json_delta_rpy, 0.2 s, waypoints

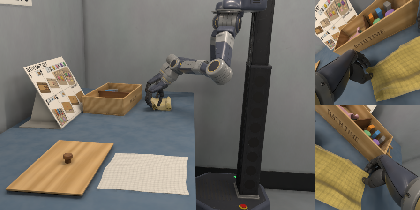R 468 -35 26, -1 5 -100, 99 12 0, 20, tips 15 29 125, 21 64 126, 4 65 126, -13 65 122, -28 67 110. L 438 180 31, 1 -5 -100, -99 -11 0, 23, tips 15 -28 125, 21 -66 125, 4 -66 125, -13 -66 121, -27 -69 109. Base. Camera 268 1873 475, 9 -96 -26, -100 -10 2

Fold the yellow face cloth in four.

{"right": {"position": {"x": 0.8, "y": 0.3, "z": 1.4}, "grip": 0.25, "thumb": {"thumb_x": 0.0, "thumb_y": -2.0, "thumb_z": 0.0}, "index": {"index_x": 0.0, "index_y": 2.0, "index_z": 0.0}, "middle": {"middle_x": 0.0, "middle_y": 2.0, "middle_z": 0.0}, "ring": {"ring_x": 0.0, "ring_y": 2.0, "ring_z": 0.0}, "little": {"little_x": 0.0, "little_y": 2.0, "little_z": 0.0}}, "left": {"position": {"x": 0.8, "y": 0.3, "z": 10.4}, "rotation": {"roll": -0.1, "pitch": 0.0, "yaw": -0.1}, "grip": 0.26, "thumb": {"thumb_x": 0.1, "thumb_y": 0.7, "thumb_z": 0.0}, "index": {"index_x": 0.0, "index_y": -0.6, "index_z": 0.0}, "middle": {"middle_x": 0.0, "middle_y": -0.6, "middle_z": 0.0}, "ring": {"ring_x": 0.0, "ring_y": -0.6, "ring_z": 0.0}, "little": {"little_x": -0.1, "little_y": -0.6, "little_z": 0.0}}, "base": {"forward": 0.0, "left": 0.1, "turn_left": 0.0}}
